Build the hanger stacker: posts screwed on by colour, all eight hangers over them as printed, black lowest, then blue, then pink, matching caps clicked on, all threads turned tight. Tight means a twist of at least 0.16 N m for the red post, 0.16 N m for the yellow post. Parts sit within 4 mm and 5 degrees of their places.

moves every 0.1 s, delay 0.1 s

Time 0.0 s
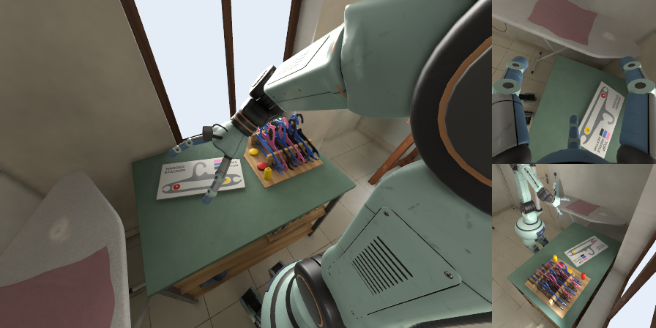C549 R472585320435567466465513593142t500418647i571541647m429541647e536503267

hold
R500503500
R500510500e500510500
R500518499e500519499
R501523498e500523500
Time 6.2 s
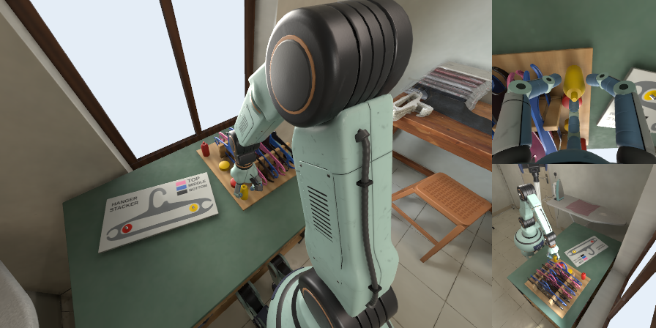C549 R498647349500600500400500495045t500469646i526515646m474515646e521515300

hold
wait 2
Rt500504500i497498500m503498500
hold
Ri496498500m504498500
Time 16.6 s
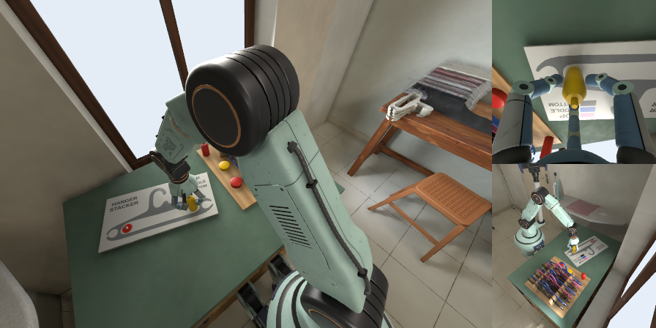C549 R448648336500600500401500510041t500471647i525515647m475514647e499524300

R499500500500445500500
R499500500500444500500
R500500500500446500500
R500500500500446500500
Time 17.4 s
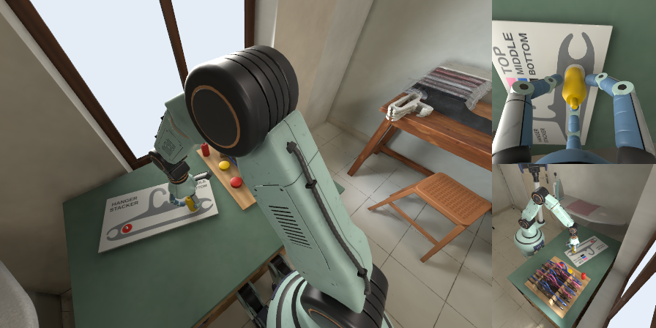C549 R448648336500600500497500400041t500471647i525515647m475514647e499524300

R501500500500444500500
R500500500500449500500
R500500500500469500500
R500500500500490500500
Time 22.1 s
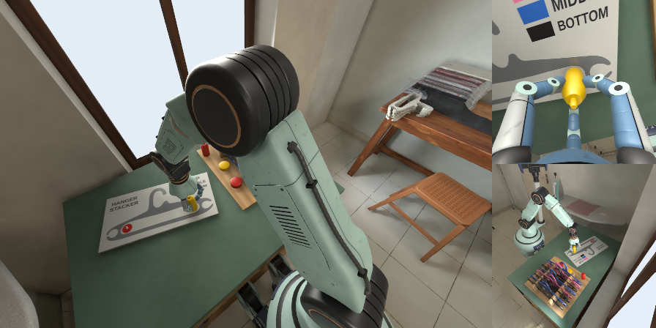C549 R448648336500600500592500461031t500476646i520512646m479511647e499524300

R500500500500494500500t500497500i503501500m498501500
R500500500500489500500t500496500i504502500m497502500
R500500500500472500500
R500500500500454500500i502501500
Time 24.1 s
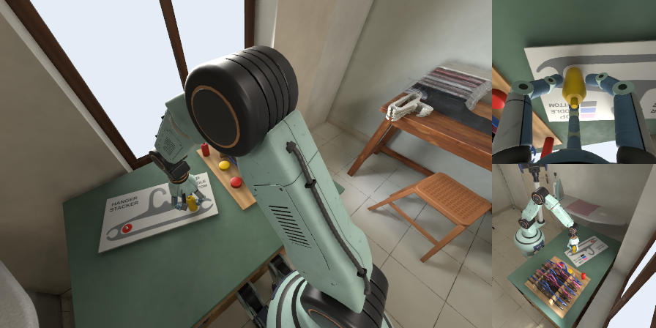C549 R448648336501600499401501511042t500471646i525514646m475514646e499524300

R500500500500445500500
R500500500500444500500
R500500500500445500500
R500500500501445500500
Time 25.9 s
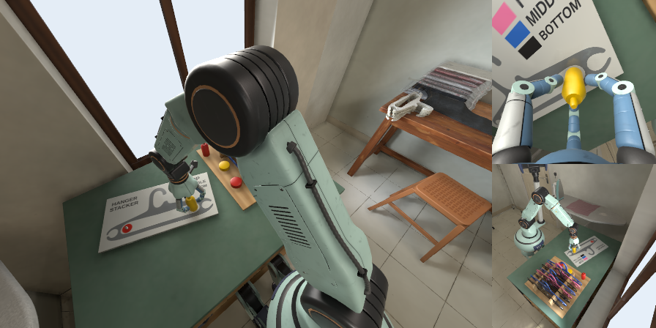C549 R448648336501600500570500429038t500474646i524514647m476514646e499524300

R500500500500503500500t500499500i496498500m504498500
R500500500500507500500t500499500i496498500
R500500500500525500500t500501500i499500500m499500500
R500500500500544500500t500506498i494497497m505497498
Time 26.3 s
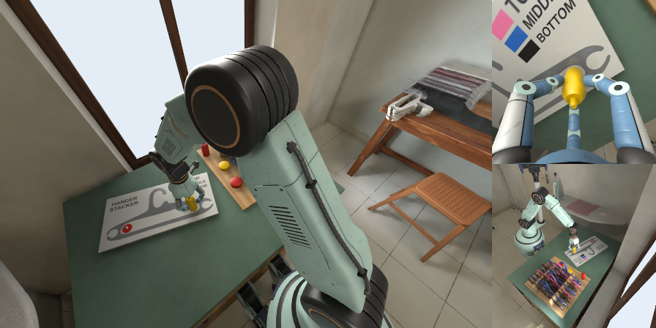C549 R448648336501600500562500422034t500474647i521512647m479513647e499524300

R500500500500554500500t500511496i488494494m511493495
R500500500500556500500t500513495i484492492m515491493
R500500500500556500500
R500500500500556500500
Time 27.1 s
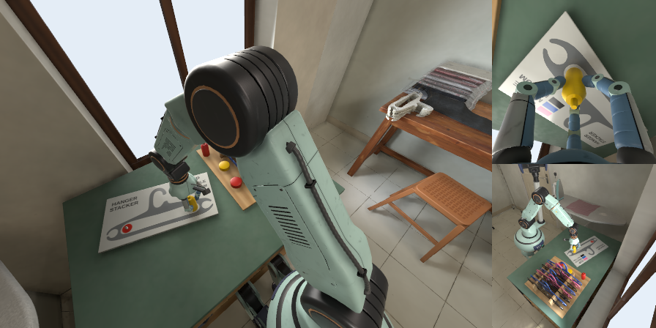C549 R448648336501600500418501443030t500477646i521511646m480513646e499524300

R500500500499555500500
R500500500500555500500
R500500500500555500500
R500500500500555500500
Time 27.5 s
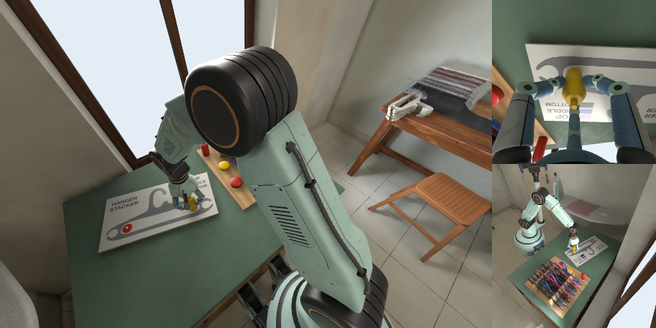C549 R448648336501600499403501523030t500477646i520511646m480513646e499524300

R500500501500555500500
R500500501500556500500i484494493
R500500500500556500500
R500500500500556501500
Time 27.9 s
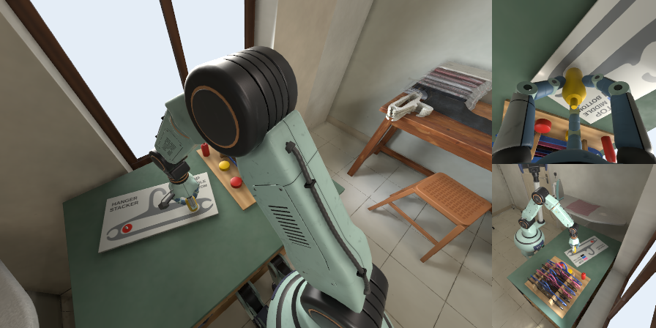C549 R448648336501600499452501588030t500477646i521511646m480513646e499524300

R500500500500555501500
R500500500499555500500
R500500500499556500500
R500500500500555500500
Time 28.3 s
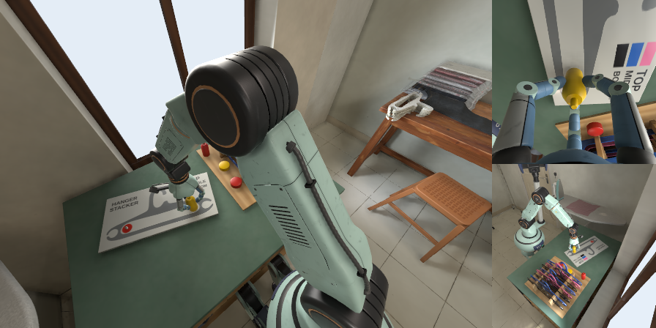C549 R448648336500600499533501595030t500477646i520511646m480513646e499524300

R500500500500555500500
R500500500500555500500
R500500500500555500500
R500500500500556500500
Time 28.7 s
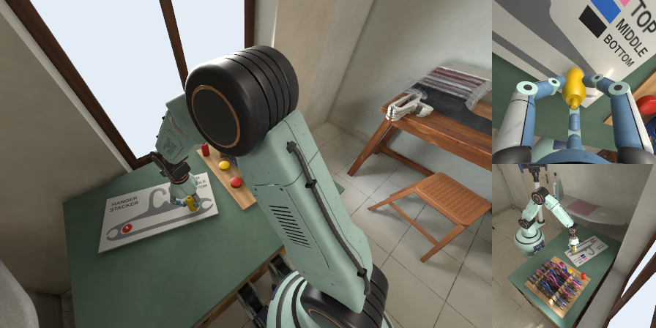C549 R448648336500600500592501539030t500477646i520511646m480513646e499524300

R500500500500555500500
R500500500500552500500
R500500500500532500500i484495493
hold
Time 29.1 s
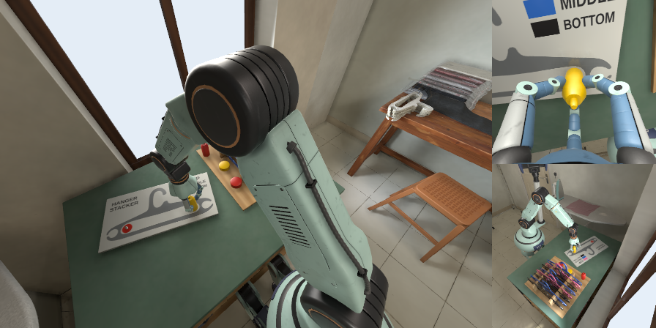C549 R448648336500600500594500465030t500477646i520511646m480513646e499524300

Rt500509497i486496495m512493495
R500500500500500500500t500507497i489497496m510494496
Rt500505498i491498497m507495497
R500500500500499500500t500502499i497499499m503498499
R500500500500496500500t500499500i501500500m499500500
R500500499500494500500t500497500i503501500m498501500
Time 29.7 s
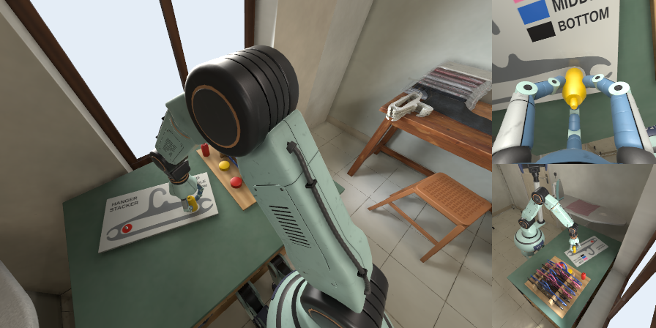C549 R448648336500600500592500462032t500477646i521512646m479513646e499524300

R500500499500489500500t500496500i503502500m497502500
R500500500500472500500
R501500501500455500500m499501500
R501500500500447500500t500499500i501501500m499500500
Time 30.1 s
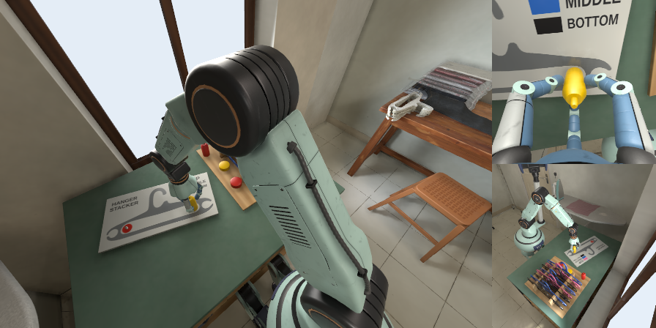C549 R448648336500600500599500484039t500473646i524514646m477514646e499524300

R500500500500445500500t500499500
R500500500500445500500m499500500
R500500500500445500500i501500500
R500500500500445500500
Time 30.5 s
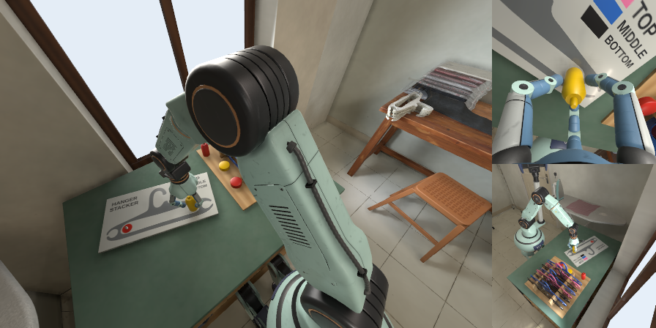C549 R448648336500600499579501561041t500472646i524514647m476515646e499524300

R500500501500444500500
R500500501500445500500
R500500500500445501500
R500500500500446501500
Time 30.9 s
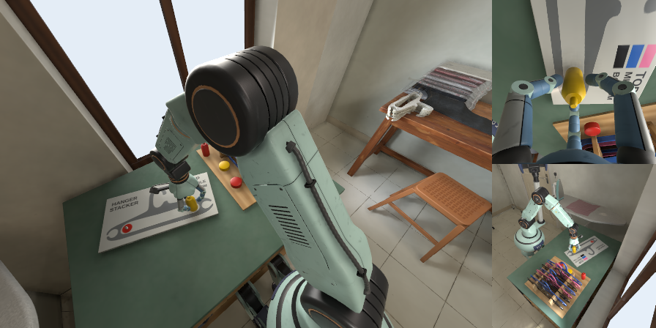C549 R448648336500600499508501600041t500472646i525514647m475515646e499524300

R500500500500445500500
R499500500501445500500
R499500500500445500500
R500500500500446500500
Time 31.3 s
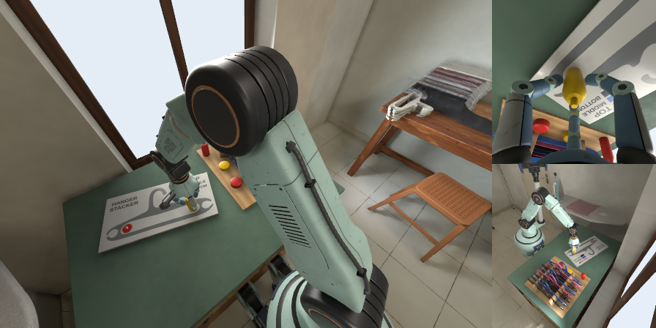C549 R448648336500600499432501573041t500472646i525514647m475515646e499524300

R500500500500446500500
R500500500500445500500
R500500500500445500500
R500500500501445500500
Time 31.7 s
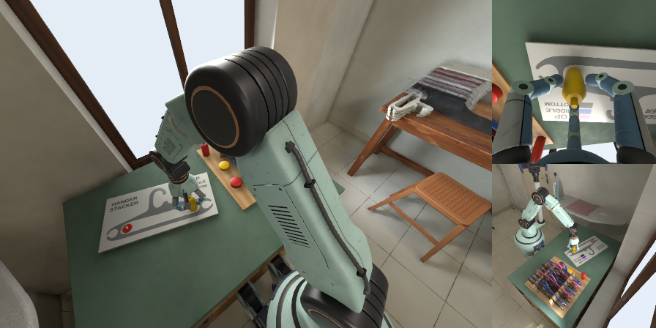C549 R448648336501600499400501500041t500472646i525514647m475515646e499525300

R500500500501446500500
R500500500500446500500
R500500500500445500500
R500500500500445500500
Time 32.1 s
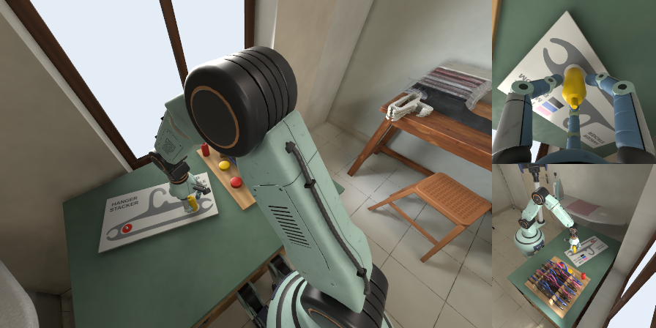C549 R448648336501600500432500426041t500472646i525514647m475515646e499524300

R500500500500445500500
R500500500500446500500
R500500500501446500500
R500500500501445500500
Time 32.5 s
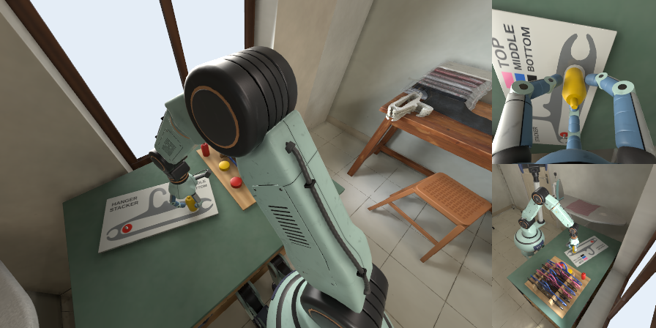C549 R448648336501600500508500400041t500472646i525514647m475515646e499524300

R500500500500449500500
R500500500500469500500
R500500500500489500500
R500500500500498500500
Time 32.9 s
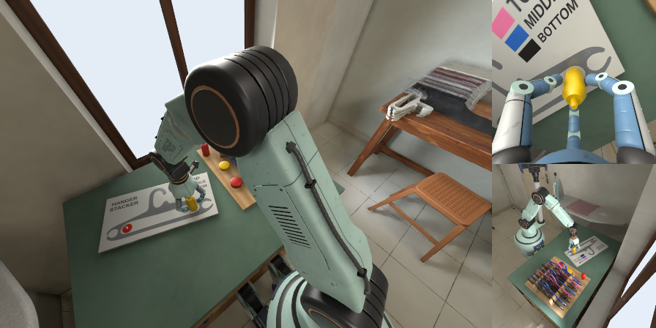C549 R448648336500600500569500428041t500472646i525514647m475515646e499524300

hold
Rt500504500i496498500m504497500
R500500500500502500500
R500500499500503500500t500504500i496498500
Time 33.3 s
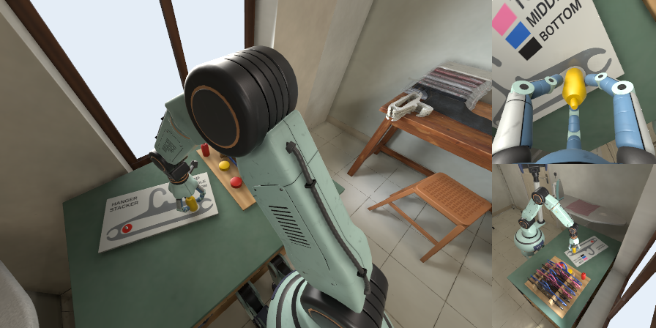C549 R448648336500600500570500429038t500473646i524513647m477514647e499524300

R500500500500503500500t500504500i496498500m500499500
R500500500500507500500t500504500i499500500m499500500
R500500500500525500500t500503499i495497498m506496498
R500500500500544500500t500507497i489494495m513493495
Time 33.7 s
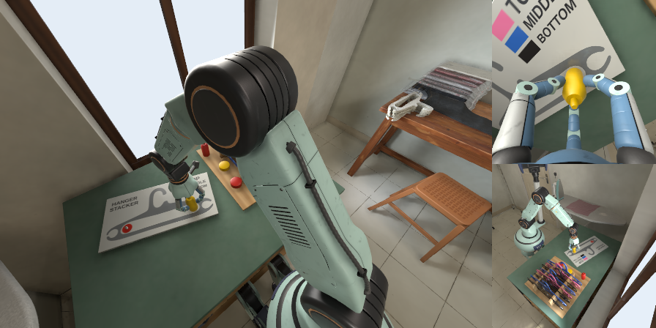C549 R448648336500600501562500421034t500477647i522512647m477513647e499524300

R501500500500553500500m512493495
R500500500500556500500t500508496i488495494
R500500500500556500500t500509496i486494494m512493494
R500500500500555500500t500510496i485494494m513492494
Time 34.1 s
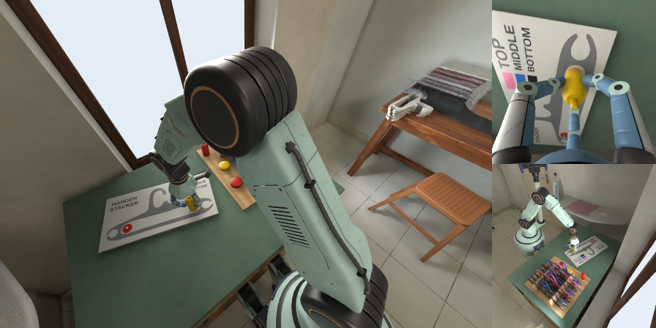C549 R448648336501600500487501401031t500477646i521511646m480512646e499524300

R500499500500556500500i484493493m514491493
R500499500500555500500
R500499500500555501500i484494493
R500499500500555501500
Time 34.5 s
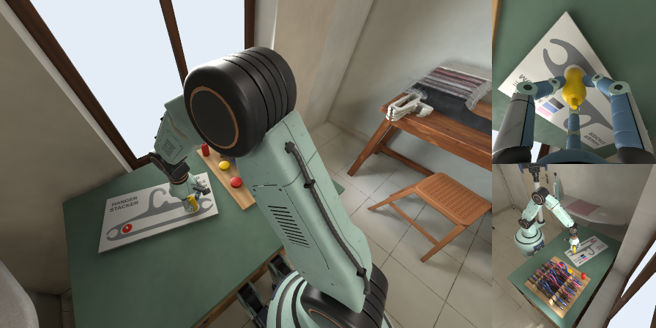C549 R448649336501600500418501443030t500477646i521511646m480512646e499525300

R499499500499555500500
R499500501499556500500
R500500501500556500500
R500499500500555500500
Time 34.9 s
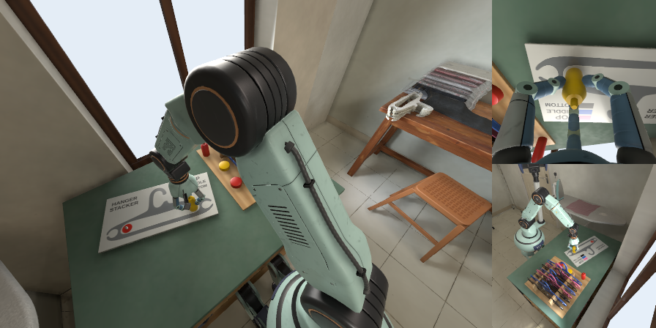C549 R448649336501600499403501523030t500477646i521510646m480511646e499525300

R500499501500555500500
R500500501500556500500
R500500501500555500500
R500499501500556500500
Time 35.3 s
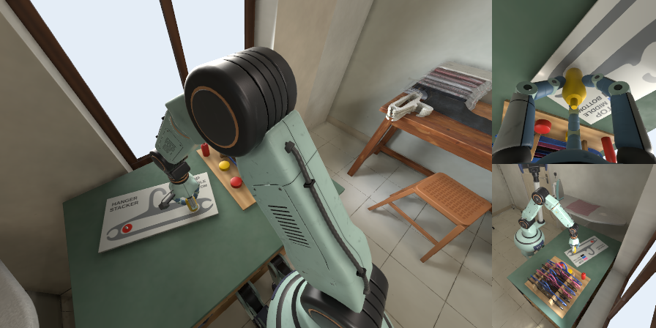C549 R448649336501600499451501587030t500477646i521510646m480511646e499525300

R500499501500555500500
R500500500500555500500
R500499500500555500500
R500499501500556500500
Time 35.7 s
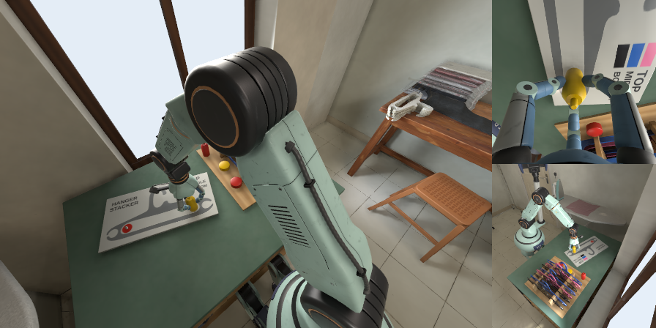C549 R448649336500600499532501595030t500477646i521510646m480511646e499525300

R500500501500555500500t500511495i484495493m513492494
R500499500500555500500
R501499500500556500500
R501500500500556500500
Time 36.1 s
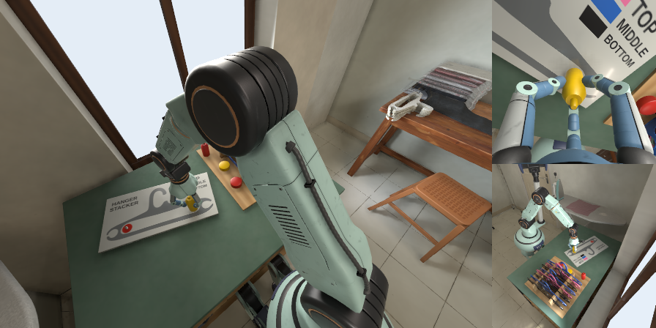C549 R448649336500600499592501540030t500477646i520511646m479511646e499524300

R501500500500556500500
R500499500500552500500
R500499500500532500500
hold
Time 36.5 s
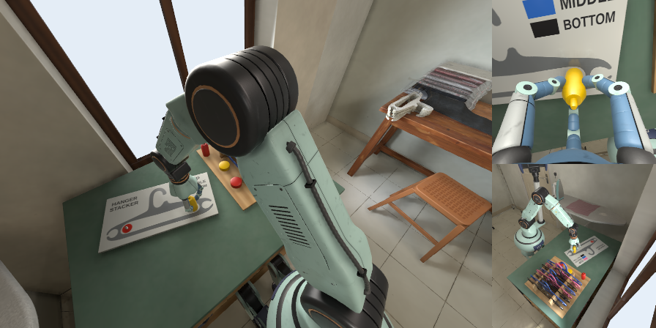C549 R448649336500600500594500465030t500477646i520511646m479511646e499524300

R500499500500502500500
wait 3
Ri486494493m514492493
hold
R500499499
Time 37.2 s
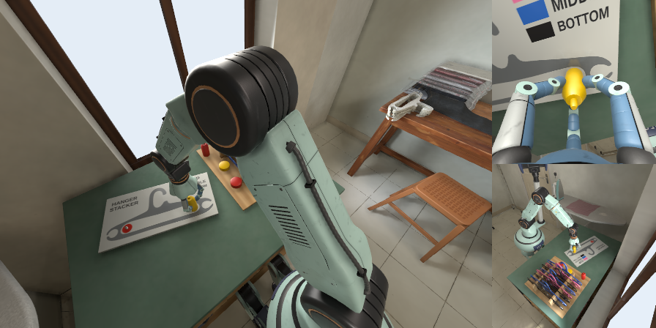C549 R448649336500600500592500461030t500477646i520511646m479511646e499524300

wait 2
R500498500500498500500t500505498i492497497m507496497
R500498500500496500500t500501500i499500500m500500501
R500499499500494500500t500498500i502501500m498501500
R500499499500489500500t500496500i503501500m497502500
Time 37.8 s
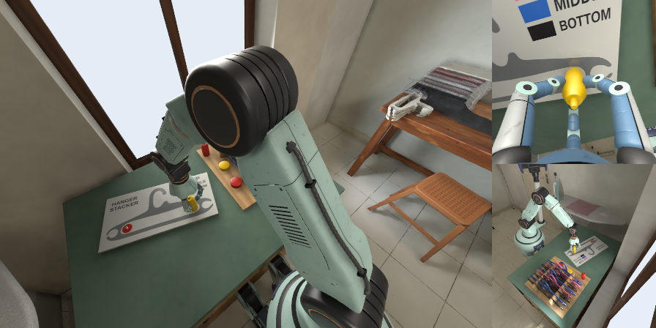C549 R448649336500600500593500464033t500476646i521512646m478512647e499524300

R500499500500470500500
R500500500501452500500
R500500500501444500500i501501500
R500500500500442500500t500499500i501501500m500501500
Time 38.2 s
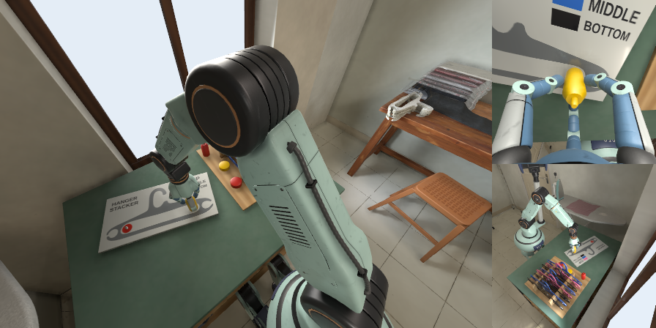C549 R448648336500600500599500516039t500473646i523513646m475513647e499524300

R500500500500442500500i501501500m500501500
R500501500500441500500t500499500i501501500
R500500500500441500500t500499500
R500500500500442500500
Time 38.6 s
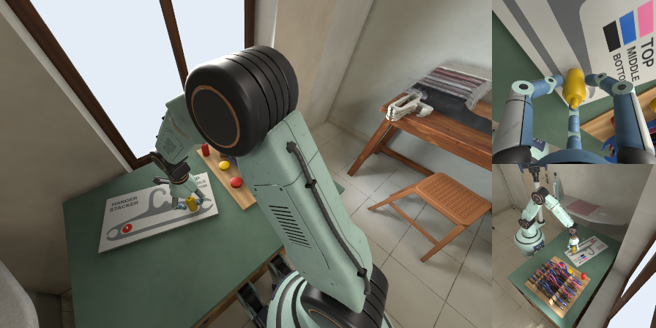C549 R448648336500600499551501586041t500472646i525514646m475514647e499524300

R500500500500442500500
R500500500500441500500
R500500500500442500500
R500500500500443500500
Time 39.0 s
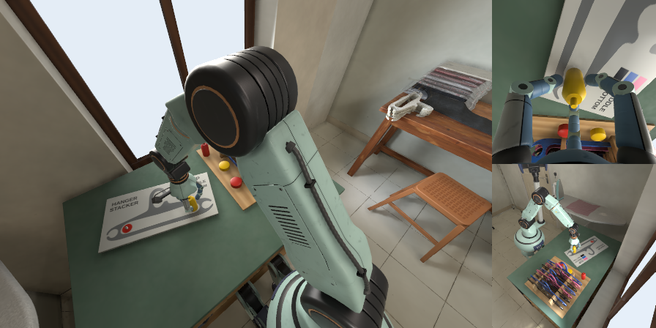C549 R448648336500600499465501594041t500471646i525514646m475514647e499524300

R500500500500442500500
R500500500500446500500
R500500500500466500500
R500500500500488500500
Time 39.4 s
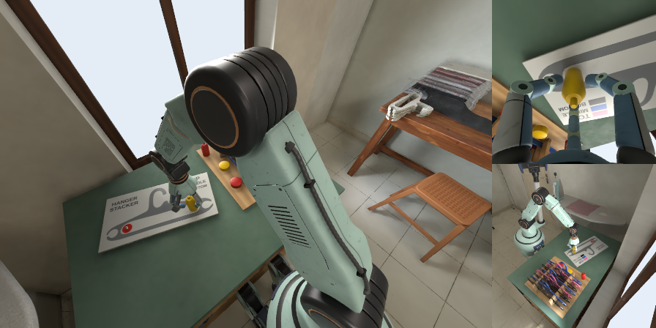C549 R448648336501600499408501540041t500471646i525514646m475514647e499525300

hold
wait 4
R500501500
hold
hold
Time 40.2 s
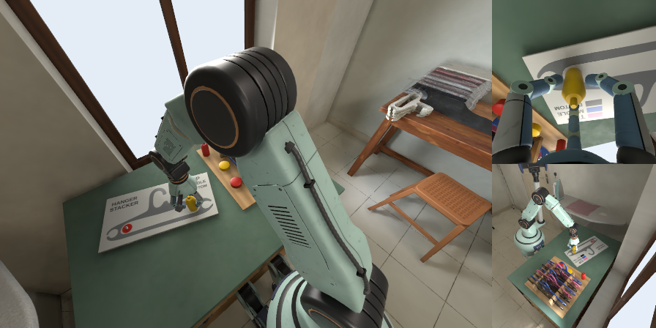C549 R448648336501600499407501536041t500471646i525514646m475514647e499525300

hold
R500500500500502500500t500504500i496498500m504497500
R500500500500503500500
R500500500500503500500t500504500i496498500m504498500
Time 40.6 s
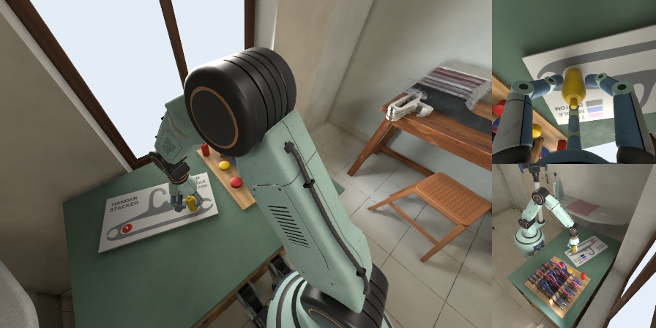C549 R448649336501600499408501538038t500473646i523514646m477513647e499525300

R500500500500507500500t500504500i496498500m501500500
R500500500500526500500t500499500i496497500
R500500500500546500500t500502499i497498498m505497498
R500500501500556500500t500507497i491496495m511493495
